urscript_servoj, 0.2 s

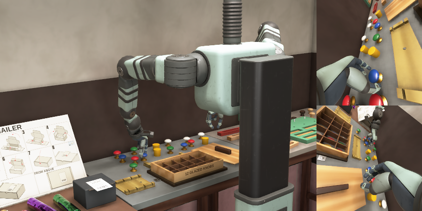R joints 124 46 1 114 -12 -2 -91, 420 -260 909, -2 0 -100, 62 78 -1, 13, tips 13 26 104, 20 52 105, 5 52 105, -8 34 55. L joints 93 4 15 74 -16 3 -54, 545 66 811, -1 0 -100, -65 76 0, 30, tips 12 -10 104, 13 -68 105, 5 -37 62, -8 -34 55. Torso joints 824. Base. Camera -992 1035 1451, 80 -55 -22, -57 -82 -3
servoj([2.1618, 0.8070, 0.0237, 1.9977, -0.2021, -0.0389, -1.5845]) # right
rq_move(214) # right
set_thumb([0.013, 0.026, 0.104]) # right
set_index([0.020, 0.052, 0.105]) # right
set_middle([0.005, 0.052, 0.105]) # right
set_ring([-0.008, 0.034, 0.055]) # right
servoj([1.6190, 0.0778, 0.2547, 1.2990, -0.2713, 0.0504, -0.9416]) # left
rq_move(161) # left
set_thumb([0.012, -0.010, 0.104]) # left
set_index([0.013, -0.068, 0.105]) # left
set_middle([0.005, -0.037, 0.062]) # left
set_ring([-0.008, -0.034, 0.055]) # left
set_torso([0.824])
set_base([0.000, 0.000, 0.0000])

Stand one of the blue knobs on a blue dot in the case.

set_thumb([0.013, 0.027, 0.104]) # right
set_middle([0.005, 0.053, 0.105]) # right
rq_move(176) # left
set_thumb([0.012, -0.014, 0.104]) # left
set_index([0.013, -0.064, 0.105]) # left
set_middle([0.006, -0.036, 0.063]) # left
set_base([0.000, 0.000, 0.0002])
